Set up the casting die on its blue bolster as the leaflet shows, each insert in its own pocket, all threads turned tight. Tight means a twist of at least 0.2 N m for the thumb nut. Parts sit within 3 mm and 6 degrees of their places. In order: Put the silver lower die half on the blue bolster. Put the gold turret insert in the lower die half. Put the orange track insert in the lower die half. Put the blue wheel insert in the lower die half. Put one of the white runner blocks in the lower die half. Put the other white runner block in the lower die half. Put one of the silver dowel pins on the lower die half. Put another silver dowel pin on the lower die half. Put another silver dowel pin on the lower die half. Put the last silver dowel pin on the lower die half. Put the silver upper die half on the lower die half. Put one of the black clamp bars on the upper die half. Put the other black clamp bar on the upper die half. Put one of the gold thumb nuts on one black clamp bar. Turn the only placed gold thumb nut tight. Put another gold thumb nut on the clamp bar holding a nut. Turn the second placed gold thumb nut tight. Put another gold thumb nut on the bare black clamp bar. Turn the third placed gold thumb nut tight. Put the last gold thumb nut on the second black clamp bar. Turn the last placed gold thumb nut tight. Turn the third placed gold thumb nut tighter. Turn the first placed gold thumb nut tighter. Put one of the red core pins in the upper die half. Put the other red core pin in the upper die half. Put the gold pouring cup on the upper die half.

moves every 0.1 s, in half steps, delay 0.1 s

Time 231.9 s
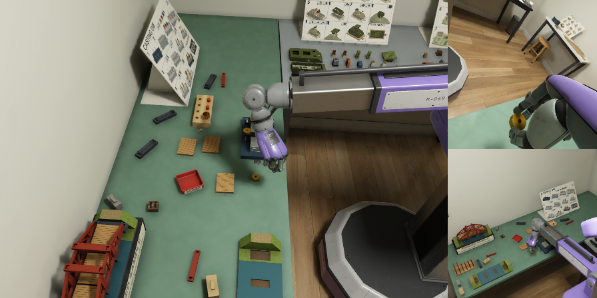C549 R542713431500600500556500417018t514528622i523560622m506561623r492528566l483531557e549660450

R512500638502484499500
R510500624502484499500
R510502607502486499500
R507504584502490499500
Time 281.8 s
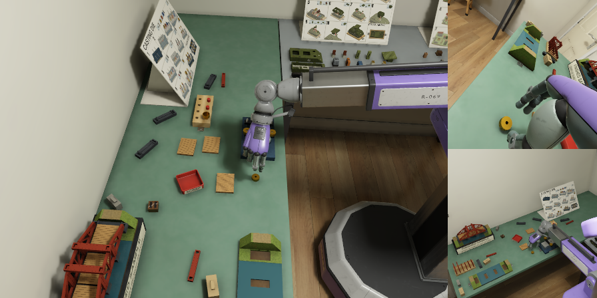C549 R531721435499600501487500401036t515522622i524573623m506574622r491532578l482532570e559665460

R495550486499450498500
R500540493497474500500
R500522497
R500504500500498500500
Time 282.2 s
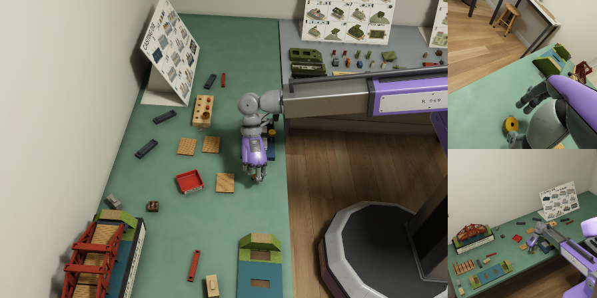C549 R530730433500600499518499402036t515522622i524573623m506574622r491532578l482532570e546674457

R501498502
hold
R503500500
R501512502
R500522503500498500500
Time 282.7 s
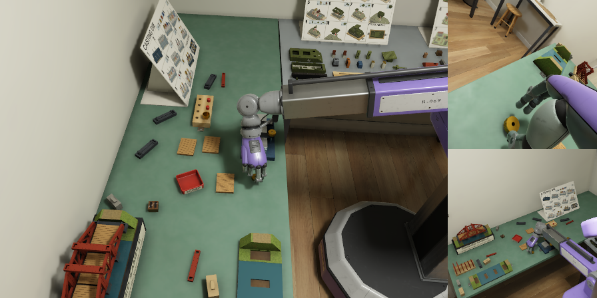C549 R530731433500600500518500402036t515522622i524573623m506574622r491532578l482532570e546674457

R498524504
R500518503
hold
R503502500
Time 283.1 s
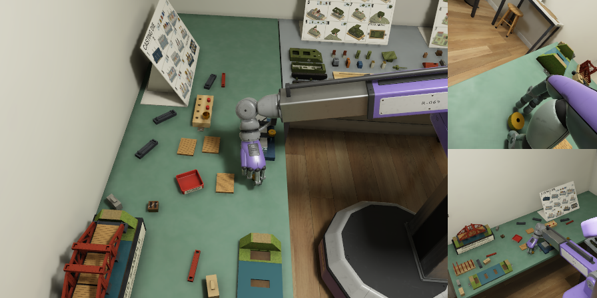C549 R530735433500600500519500402036t515522622i524573623m506574622r491532578l482532570e545678457

hold
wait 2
Rt500503500i500497500m500498500
Rt500505500i500495500m500496500
hold
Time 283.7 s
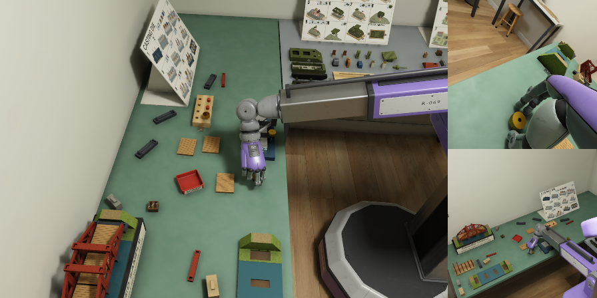C549 R530736433500600500519500402036t515522622i524573623m506573622r491532578l482532570e545679457

Rt500504500i500495500m500496500
Rt500504500i500495500m500496500
Rt500504500i500495500
Rt500504500i500495500m500496501
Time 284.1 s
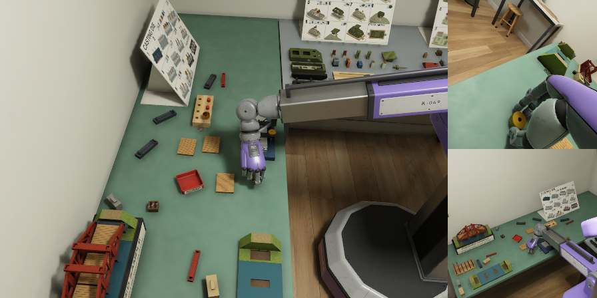C549 R530735433500600500519500402023t515528622i524566623m506567622r491532578l482532570e545679457

Rt500499500i500495499m500496500
Rt500499500i499500500m500496500
Rm500495500
Rm500498500
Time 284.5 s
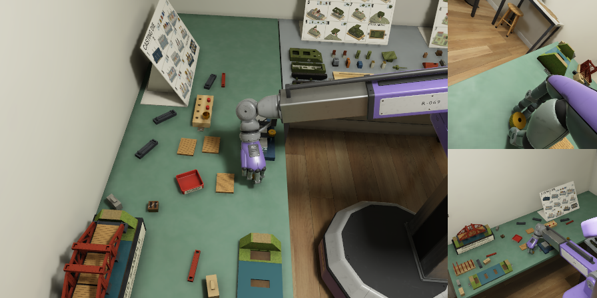C549 R530735433500600500519500402021t514527622i524564623m506564623r491532578l482532570e545679457

Rt501506498i500498499m500499499
Rt501511497i500495499m500497498r500499496l501499497
Rt501513497i500494499m500496498l502499496
R501492502t501509498i499496499r500499496
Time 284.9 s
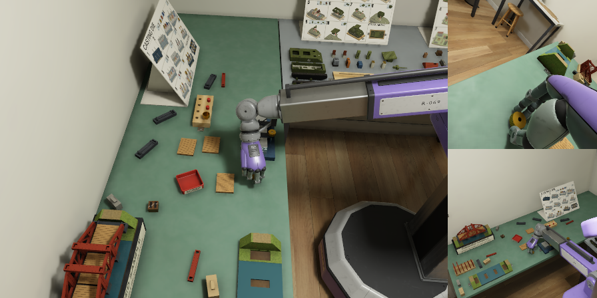C549 R530736433500600500519500402019t515529622i524564623m506563623r491531577l482532569e545679457

R501480502t500507498r500499496l502500496
R501464504r500499496l501499496
R500448507r500499496
R500436520500496500500r500499496l501499496
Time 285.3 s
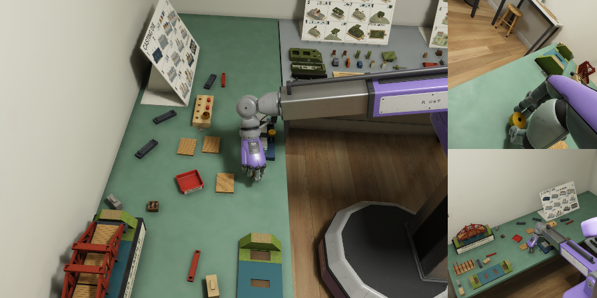C549 R530731433500600500519500402019t515529622i523563623m506563623r492530572l483531563e545676457

R499424538500490500500r500499496
R496428568500484500500t501509497r500499496
R493440595500478500500t501510497i500495499m500495498r500499496l500501498
R488458616500472500500t501511497m500494498r500499496
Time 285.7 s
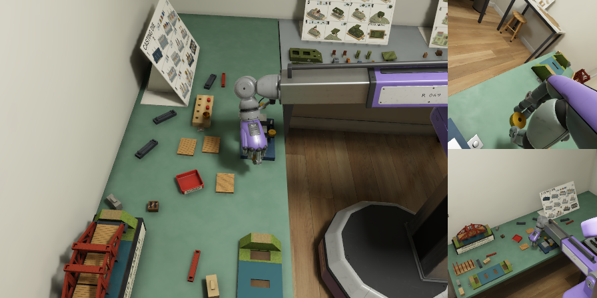C549 R529718442499600500527500404019t515529622i523563623m506563623r492529569l484530560e544665463

R488476626502470499500t501512497i499494499r500500496l500501499
R488490626502470499500l500500499
R490498624502470499500r500500497
R490502614500472500500r500500497
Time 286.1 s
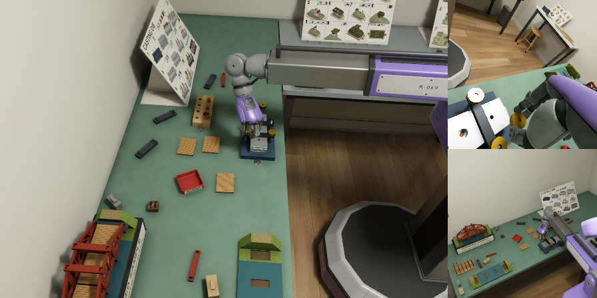C549 R527713466499600500545500411018t514529622i523562623m506563623r492528565l483531557e536660481

R491502599502476499500
R494504576502482499500
R496504552502486499500
R499506533
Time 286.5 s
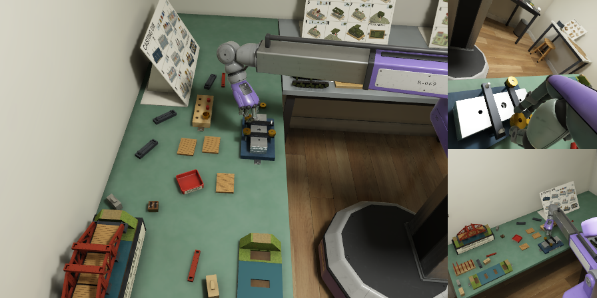C549 R525714484500600499558500418018t514530622i523562623m506563623r492528564l483530557e530660496

R499506516t501508498i500498500m500495498
R501504504
hold
Rr499501499
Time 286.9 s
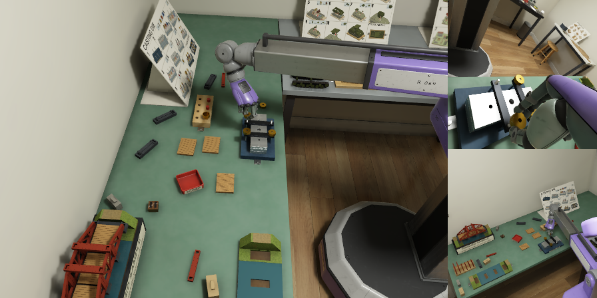C549 R524715487500600500559500420018t515529622i524562623m506563623r492528564l483530557e528662499

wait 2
R503502500
R501504502498500501500
R501506502
R501504502
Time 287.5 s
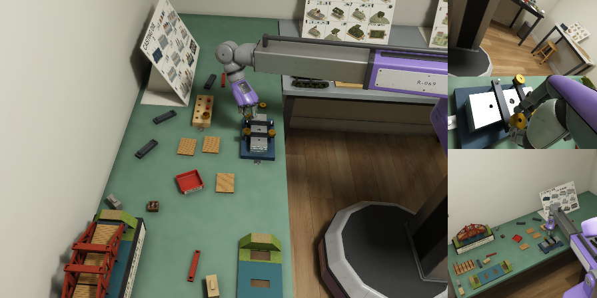C549 R524716487500600500559500420018t515529622i524562623m506563623r492529564l483530557e528662499

R503504500
R503502500
R503502500
R502504499
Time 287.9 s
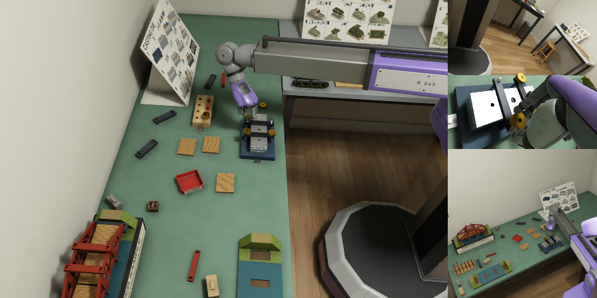C549 R524717487500600499559500420018t515529622i524562623m506563623r492529564l483530557e529663499

hold
hold
hold
R503500500t501509497r500500499
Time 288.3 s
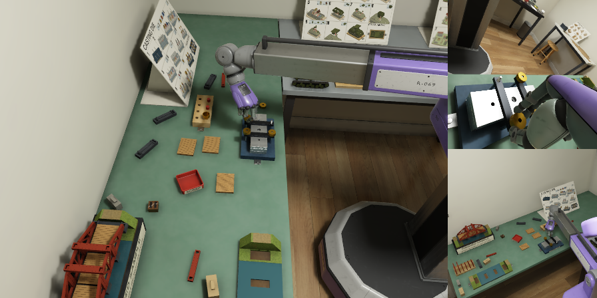C549 R524718487500600499559500420018t515529622i524562623m506563623r492529564l483530557e528664499

R503504500t501510497i499497499
R501506502
R501506502m500494498
R503502500500504500500
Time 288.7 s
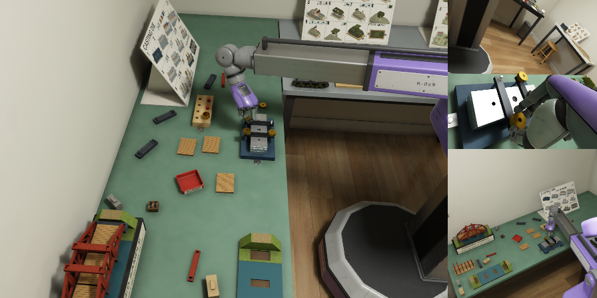C549 R524719487500600499559500420018t515530622i523563623m506563623r492529564l483530557e529665499

R503500500500514500500i500495499
R501500502500552500500
R501500504498590501500
R502500503498616501500t501511496i499495499m499492496
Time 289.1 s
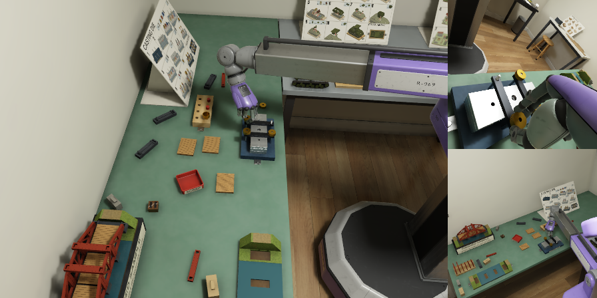C549 R524719487500600500548500412018t515530622i524562623m507564623r492529564l483530557e531665501

R502500503498622501500t502512496i498494499m499491496
R503500500500624500500t502513496m499490496
R503500500501624502500i498493498
R503500500501624502500t501512496i499493498
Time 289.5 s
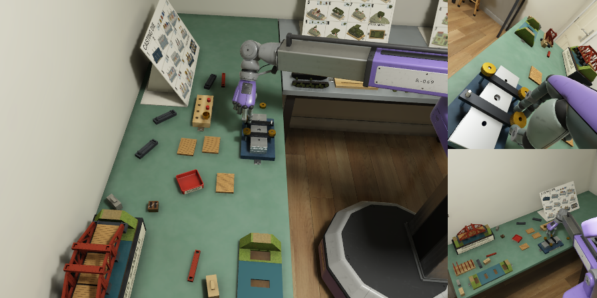C549 R524719487500600499472499404018t515531622i524563623m506564622r492529564l483530557e551665505

R503500500500624503500
R503500500500624503500
R503500500501622502500
R503500500501616502500
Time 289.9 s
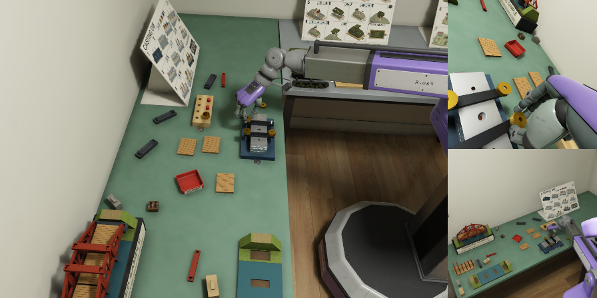C549 R524720487500600499410500456017t515531622i524563623m506564622r492529564l483530557e570665493

R502500499504612502500
R502500499503608500500
R502500499503606500500
R500500500503610500500
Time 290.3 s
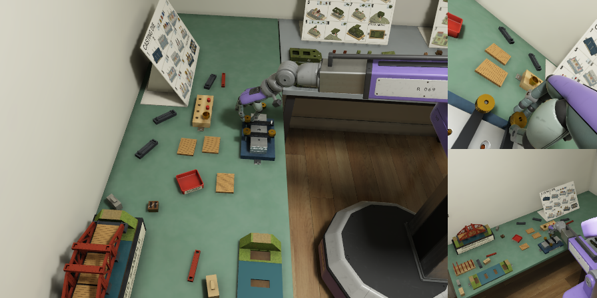C549 R524720487500600500402500522017t516531622i524563623m506564622r492529564l483530557e576664475

R500500500503616500500
R500498500503622500500
R500498500503624500500
R500500500503624498500
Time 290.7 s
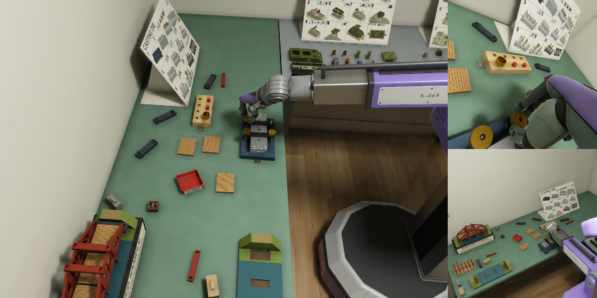C549 R524720487500600499443500582017t515531622i524563623m506564623r492529564l483530557e565664461

R498500501500624497500
R498500501500624497500
R500498503500624497500
R501498502500622497500
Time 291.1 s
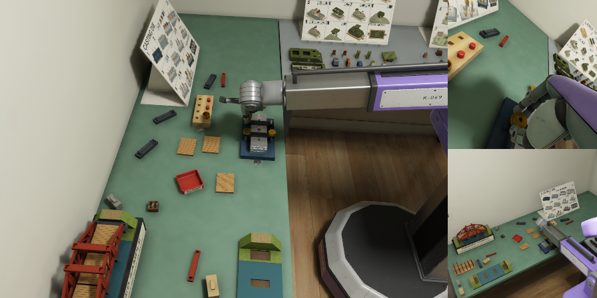C549 R524720487499600500532500595017t515531622i524562622m506564623r492529564l483530557e544665457

R502500503499624498500
R502498503499602498500
R502498503498560497500
hold
